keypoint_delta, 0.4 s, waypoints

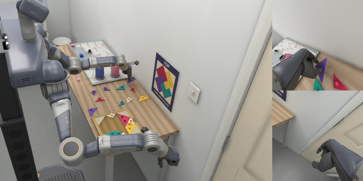R 210 951 767, 0 100 0, 90 0 45, 18, tips 15 24 125, 15 70 126, 7 43 74, -10 40 66, -22 39 60. L 34 1033 1599, 21 98 -2, -13 1 -99, 0, tips 15 -36 124, 16 -59 125, 7 -44 67, -9 -41 59, -21 -41 54. Base. Camera 1094, 4 58 81, 100 -8 0

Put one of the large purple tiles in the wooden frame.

R500500500504500502496500498t500500500i500500500m500500500r500500500l501500499 L490477467491499491499499479t501495498i500504498m500500500r500500500l500500500 B500500500
